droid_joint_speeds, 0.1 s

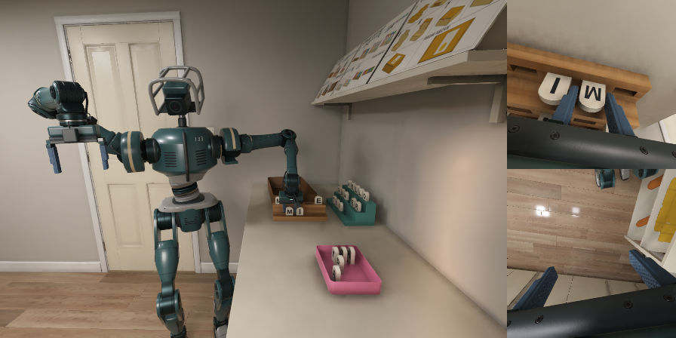R joints -14 130 33 108 -49 90 -146, 372 -303 1187, 0 0 -100, 0 100 0, 110. L joints 52 99 -87 120 -102 86 4, 169 484 853, -44 17 -88, -36 -93 0, 41. Torso joints 409. Base. Camera 1163 -29 1315, -93 30 -21, 32 95 -2

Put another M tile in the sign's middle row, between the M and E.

[0.00, 0.00, 0.00, 0.00, 0.00, 0.00, 0.00, 0.00, 0.00, 0.00, 0.00, 0.00, 0.00, 0.00, 0.00, 0.77, 0.000, 0.000, 0.000, 0.00]
